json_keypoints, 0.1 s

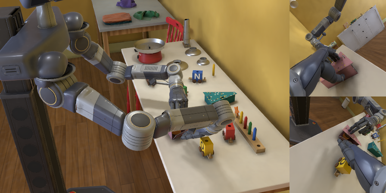R 555 -171 29, 3 -9 -100, -41 91 -10, 30, tips 56 104 75, 27 144 96, 5 154 101, -17 145 97, -40 123 85. L 480 14 51, -2 -50 -86, 3 86 -50, 54, tips 15 -12 125, 24 -81 125, 6 -81 125, -10 -41 66, -22 -39 60. Base. Camera 354 -1183 876, 0 86 -50, 100 -4 -6
{"right": {"points": [550.8, -159.7, 148.5, 564.9, -193.2, 31.4, 544.4, -147.9, 26.6], "thumb": [55.8, 103.7, 74.7], "index": [26.8, 143.5, 96.5], "middle": [4.6, 153.6, 101.5], "ring": [-17.3, 145.2, 97.2], "little": [-39.8, 122.5, 85.2]}, "left": {"points": [482.8, 74.0, 154.6, 481.1, 45.5, 32.4, 478.8, -18.4, 69.7], "thumb": [15.0, -12.1, 124.6], "index": [23.9, -80.8, 125.2], "middle": [6.0, -81.2, 124.8], "ring": [-9.5, -40.6, 65.7], "little": [-21.6, -38.6, 59.7]}, "base": [0.0, 0.0, 0.000]}

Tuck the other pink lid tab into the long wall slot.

{"right": {"points": [563.3, -145.8, 144.5, 582.3, -178.9, 28.0, 558.0, -135.6, 22.4], "thumb": [55.6, 103.5, 75.2], "index": [26.9, 142.9, 96.5], "middle": [4.6, 153.9, 101.0]}, "left": {"points": [482.7, 74.1, 154.8, 480.9, 45.6, 32.6, 478.6, -18.0, 69.7], "thumb": [15.0, -12.3, 124.6], "index": [23.9, -80.3, 126.0], "middle": [5.8, -80.9, 124.7], "ring": [-9.5, -40.7, 65.8], "little": [-21.4, -38.6, 59.7]}}
